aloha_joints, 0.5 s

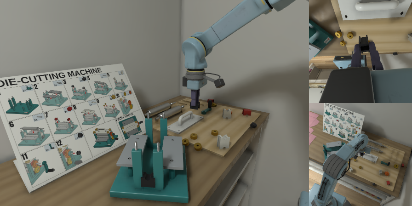R joints 28 23 23 102 -29 67 -28, 530 -93 129, 0 0 -100, 14 -99 0, 19. Torso joints 453. Base. Camera 227 464 336, 64 -70 -32, -75 -66 -3
[0.496, 0.404, 0.402, 1.773, -0.507, 1.169, -0.486, 0.26, 0.453, 0.000, 0.000, 0.000]

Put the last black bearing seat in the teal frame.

[0.310, 0.374, 0.523, 1.639, -0.584, 1.387, -0.595, 0.18, 0.453, 0.000, 0.000, 0.000]
